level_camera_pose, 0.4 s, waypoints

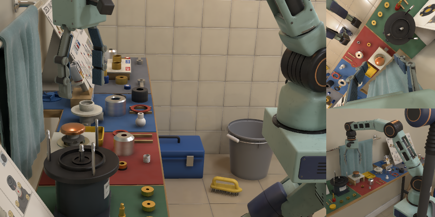R -154 315 957, 1 100 0, -51 0 -86, 92. Base. Camera 521, 1 36 93, 100 -3 0
R461579489501600500449500414092 B500500500

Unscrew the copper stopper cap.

R456586495500600500406500466067
